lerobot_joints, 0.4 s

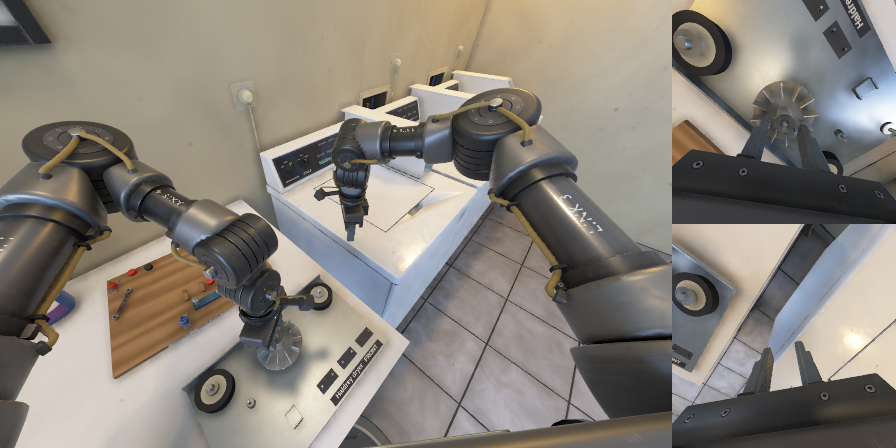R joints 104 5 -116 75 -70 19 69, 594 -90 128, 0 0 -100, 100 1 0, 31. L joints 100 11 -110 136 -71 -6 -71, 336 112 85, -1 0 -100, -97 24 1, 39. Torso joints 772. Base. Camera 133 -7 612, 72 -6 -69, -9 -100 0
{"right_j1.pos": 103.7, "right_j2.pos": 5.3, "right_j3.pos": -115.5, "right_j4.pos": 74.8, "right_j5.pos": -69.8, "right_j6.pos": 19.3, "right_j7.pos": 69.2, "right_grip.pos": 28, "left_j1.pos": 99.5, "left_j2.pos": 11.3, "left_j3.pos": -109.7, "left_j4.pos": 136.5, "left_j5.pos": -70.6, "left_j6.pos": -5.9, "left_j7.pos": -71.1, "left_grip.pos": 35, "t1.pos": 771.9, "forward.pos": 0.0, "left.pos": 0.0, "turn_left.pos": 0.0}

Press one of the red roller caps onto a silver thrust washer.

{"right_j1.pos": 103.6, "right_j2.pos": 5.1, "right_j3.pos": -115.6, "right_j4.pos": 74.6, "right_j5.pos": -69.8, "right_j6.pos": 19.3, "right_j7.pos": 69.1, "right_grip.pos": 28, "left_j1.pos": 105.0, "left_j2.pos": 26.8, "left_j3.pos": -111.1, "left_j4.pos": 135.8, "left_j5.pos": -70.6, "left_j6.pos": -0.2, "left_j7.pos": -79.1, "left_grip.pos": 35, "t1.pos": 772.5, "forward.pos": 0.0, "left.pos": 0.0, "turn_left.pos": 0.0}
